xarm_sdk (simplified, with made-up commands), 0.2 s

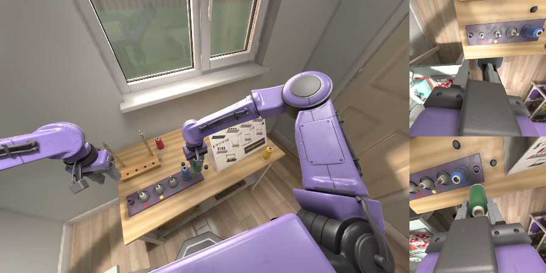R 454 -92 213, -1 -1 -100, 11 -99 1, 41. L 420 228 331, 0 0 -100, -9 -100 0, 40. Base. Camera 124 -24 782, 62 -21 -76, -31 -95 0
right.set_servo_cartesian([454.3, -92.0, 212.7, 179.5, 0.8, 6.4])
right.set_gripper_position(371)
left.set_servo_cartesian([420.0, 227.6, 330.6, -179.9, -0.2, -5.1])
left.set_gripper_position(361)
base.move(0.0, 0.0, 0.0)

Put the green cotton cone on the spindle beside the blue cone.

right.set_servo_cartesian([465.9, -22.1, 213.5, 179.9, 0.6, 8.4])
right.set_gripper_position(324)
left.set_servo_cartesian([420.0, 227.5, 330.5, -179.9, -0.2, -5.1])
base.move(-0.1, 0.0, 0.0)
